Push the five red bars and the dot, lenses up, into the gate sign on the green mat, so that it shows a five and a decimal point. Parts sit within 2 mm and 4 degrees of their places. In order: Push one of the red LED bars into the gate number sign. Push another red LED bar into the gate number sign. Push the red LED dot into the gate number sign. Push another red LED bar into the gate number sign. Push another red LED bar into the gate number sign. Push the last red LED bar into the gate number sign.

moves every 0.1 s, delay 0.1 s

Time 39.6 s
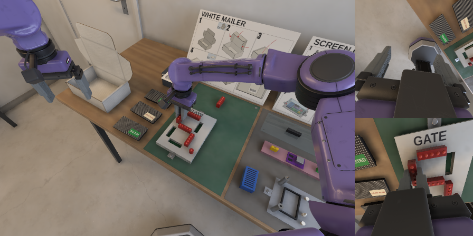C552 R504635358500600500584500446015e570552313 L423588339500600500599500512094e402517259

R500507499e502507502
R500506499e502507502
Re501504501
R500502500
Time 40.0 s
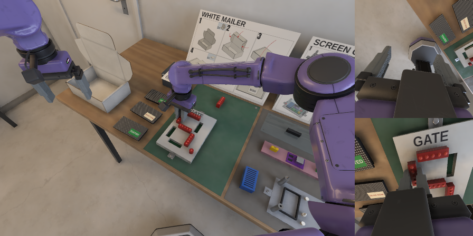C552 R504637358500600500584500446015e570554314 L423588339500600500599500512094e402517260

hold
hold
R500500500
hold
hold
hold
R500500500500500500519
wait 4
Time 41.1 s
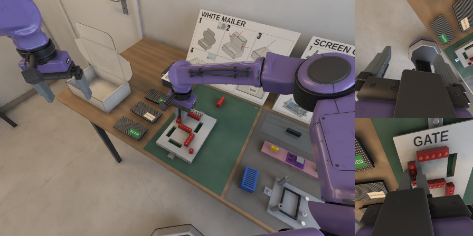C552 R504637358500600500584500446015e570554314 L423588339500600500599500512094e402517259

hold
hold
R500493500
R501482500
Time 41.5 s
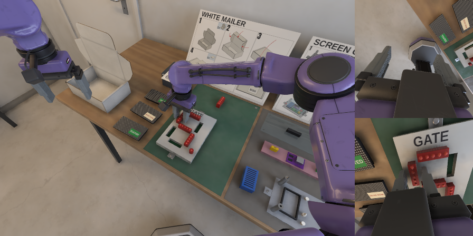C552 R504637358500600500584500446034e570554314 L423588339500600500599500512094e402517259

R507476504
R516476509
R531482516499501500500e519497496
R544489524500502500500e526503496
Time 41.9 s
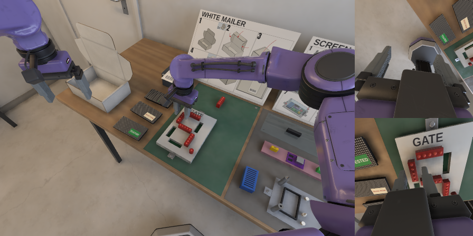C552 R506631359500600500584500446034e572550313 L423588339500600500599500512094e402517260

R554494529e529507496
R558498531500502500500e528508495
R559499532500502500500e525509495
R559500532500502500500e521509496
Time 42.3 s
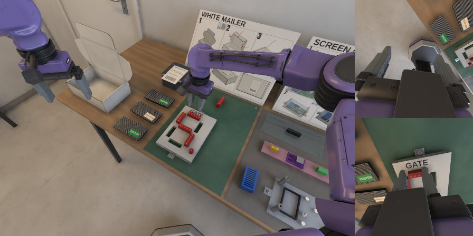C552 R521628367500600500583500445034e580552311 L423588339500600500599500512094e402517259

R557502531500502500500e518511497
R554504529500502500500e514511498
R546508524500502499500e509511499
R535512518e506512500
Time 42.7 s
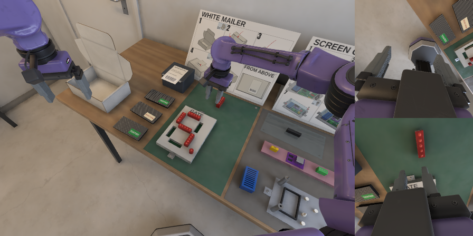C552 R541629378499600500582500443034e587556310 L423589339500600500599500512094e402517259

R522512511
hold
hold
R501501501
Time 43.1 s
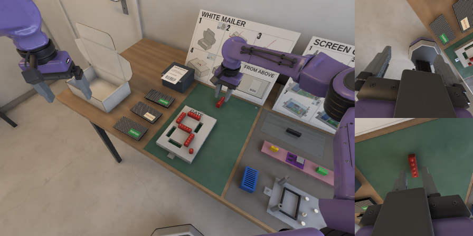C552 R548632382500600500582500442034e588558310 L423588339500600500599500512094e402517259

hold
hold
R500509500
R499517500500501500500
R499520500
